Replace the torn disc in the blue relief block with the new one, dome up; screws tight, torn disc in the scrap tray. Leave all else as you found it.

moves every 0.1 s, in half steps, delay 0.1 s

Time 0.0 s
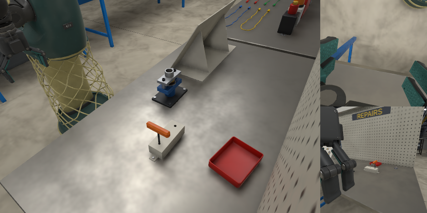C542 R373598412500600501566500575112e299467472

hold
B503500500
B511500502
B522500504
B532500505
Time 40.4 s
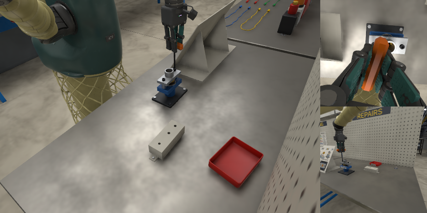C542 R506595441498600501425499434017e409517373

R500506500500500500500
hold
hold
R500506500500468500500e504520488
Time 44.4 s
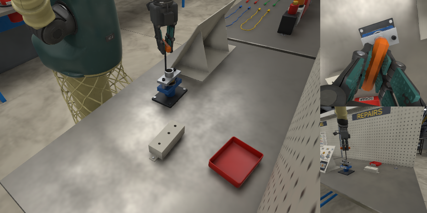C542 R497589428499600501597501523017e395469419

R491498489498612501500e521462603
R491498489498610501500e524468603
R492500491498606501500e528474599
R495504492497596499500e532482589
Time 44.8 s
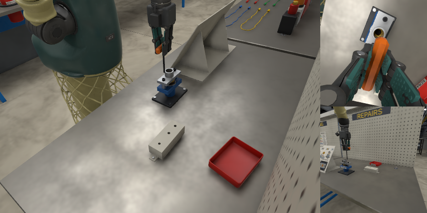C542 R496589425499600501581501441017e399460440

R496514493499568498500e530492561
R498522497500536500500e525500531
R499522498500514500500
R500516500500504500500
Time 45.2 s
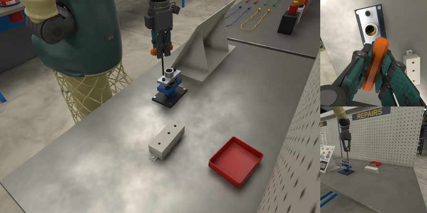C542 R495591424499600500541501409017e405458454

R498508501
hold
R500500500
hold
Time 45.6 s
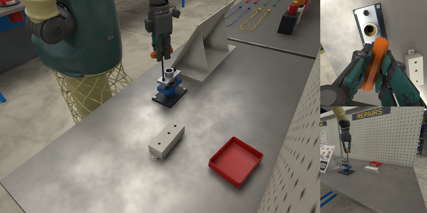C542 R494594424499600500539501408017e407459454

hold
R501502502
R501506502
R500510500
R500514500
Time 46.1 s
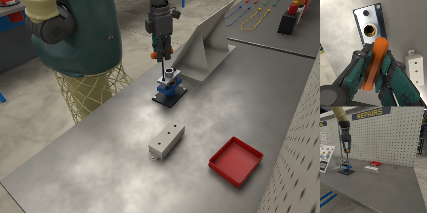C542 R495595424499600500539501408017e407459454

hold
hold
R500504500500470500500
R500506500500436500500e476510434
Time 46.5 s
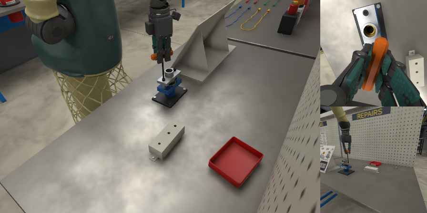C542 R495596424499600500541500409017e408459454

R500506500502408499500
R499506498503392501500e460526387
R502504499503384501500
R502504499503384501500e465542380
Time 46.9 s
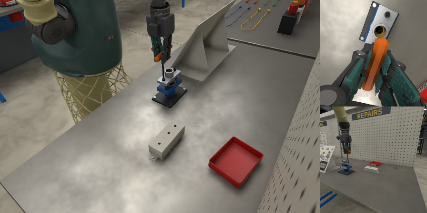C542 R495596424499600499591501458017e402462437

R500504500503382501500
R500504500504384500500e468556385
R501504502504382500500
R501504502506382501500e479566394
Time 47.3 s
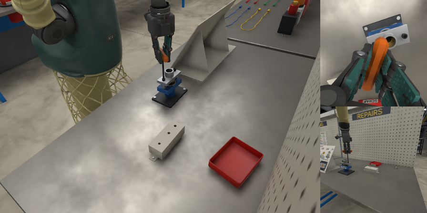C542 R495596424499600499591501542017e395471415

R499504503504384502500e484568401
R499504503503382501500
R498504501503384501500e488570419
R498506501503384501500
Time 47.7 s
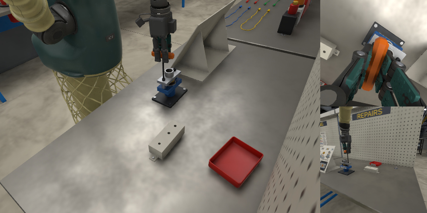C542 R495596424499600500525501597017e391484396

R498506501502384503500e496566436
R497504502501388502500
R497504502501388502500e499558451
R498504501501388502500
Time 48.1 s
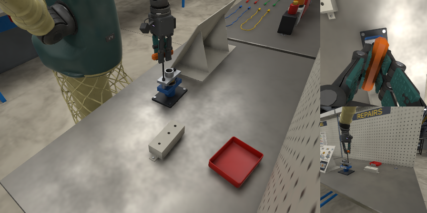C542 R495596425500600500444499583017e390497383

R497504499501388502500e502554458
R497504499501388502500
R497504499500390500500e504550466
R499504498500392500500
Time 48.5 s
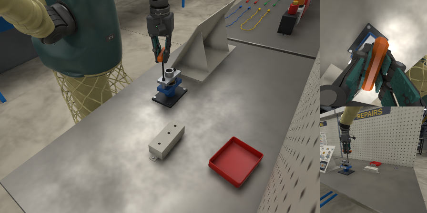C542 R495596425499600501401499514017e390508374

R499506498500394500500e505544475
R500506500498392501500
R500506500498394501500e506542477
R500504500500394500500
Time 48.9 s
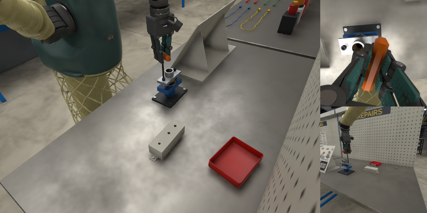C542 R494596425499600501421499439017e390516368

R499504498502394499500e504540481
R499506498502394499500
R500506500500396500500e505538482
R502506499500414500500
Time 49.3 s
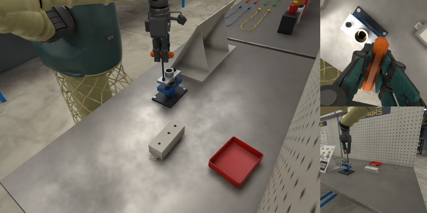C542 R494596424499600501487501401017e391524364

R502504499500442500500
R500500500500482500500
R498496501500518500500
R498490501500540500500e496488505
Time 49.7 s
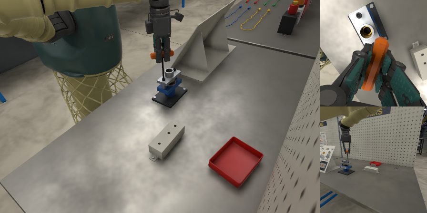C542 R494596424498600501517501401017e392528363

R499484503498552501500e497482507
R501488502498572501500e496472512
R501494502500594500500e494466516
R501496502500604500500
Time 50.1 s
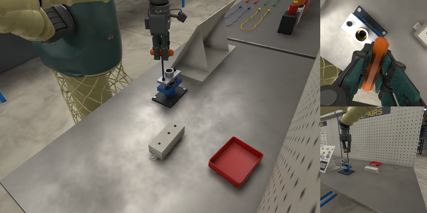C542 R494594424498600501470500405017e391524365

R501496502498606501500e496462519
R501498502500608500500
R501500502499606498500e495462522
R501498502497606499500
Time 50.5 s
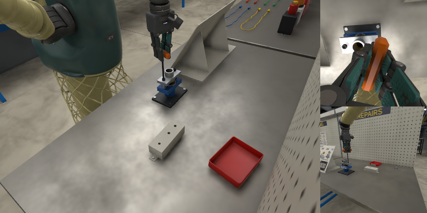C542 R495594424499600501411499455017e390516369

R501498502498606501500e497460525
R501498502500606500500
R501500502500608500500e496456531
R500498500500610500500
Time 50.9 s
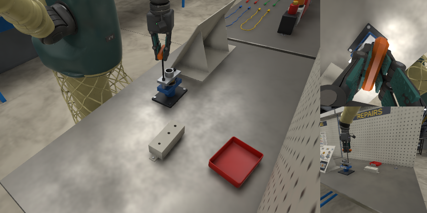C542 R495594424499600501406498534017e389507375

R501498502500610500500e499450539
R503498501498612501500
R502498499498614501500e503446548
R500498500499614498500
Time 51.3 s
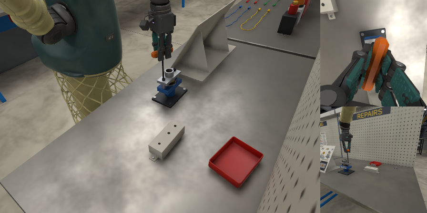C542 R495594424498600501462499593017e389495383

R500498500499616498500e503442560
R500498500498616501500
R501498502498618501500e513440575
R500498500500618500500
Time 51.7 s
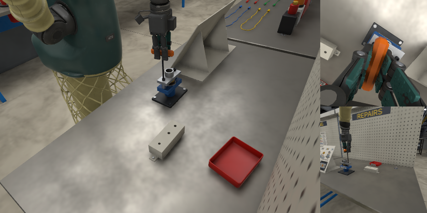C542 R495594424499600501547500588017e390483397

R499498498500616500500
R499498498500616500500e520444594
R499498503498616501500e524448596
R499500503498616501500
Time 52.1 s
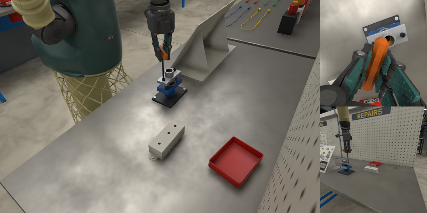C542 R495593424499600501598501519017e394470415

R498500501497616499500e532458608
R498498501499616498500
R498498501500616500500
R498498501500614500500e540480610
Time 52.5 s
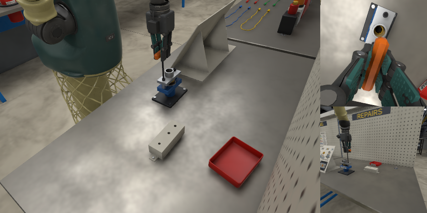C542 R495593424500600501577501436017e400461438

R501500502498598501500
R500500500498578501500e532494575
R500502500500554500500
R500502500500534500500
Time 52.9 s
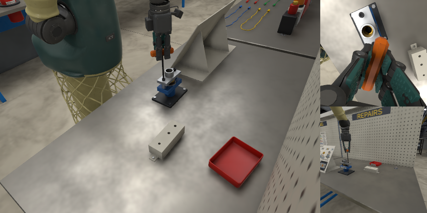C542 R495593424499600500520501402017e409458459

R498504501500518500500
R498506501
R500510500
R500514500500500500500
